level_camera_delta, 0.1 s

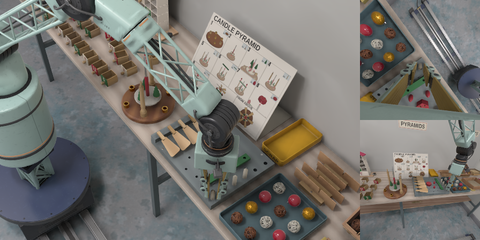R 97 1235 780, 0 100 0, -99 0 15, 25. Base. Camera 1281, -1 75 66, 100 1 0

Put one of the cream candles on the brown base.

R500500500500500500475 B500500500
